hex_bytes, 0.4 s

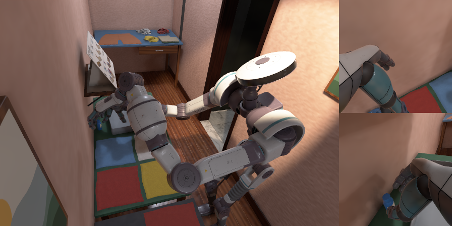R -431 1008 1171, -55 77 -34, -53 0 85, 50, tips 21 23 153, 30 93 155, 6 94 154. L -247 664 744, 0 100 1, 96 0 28, 119, tips 22 14 152, 30 -130 154, 6 -130 154. Base. Camera 1110, 4 62 78, 100 -7 0

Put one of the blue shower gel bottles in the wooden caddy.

80080388F800800800946800800800800800800800800800800800800800800800000800800800800800800800800800800800800
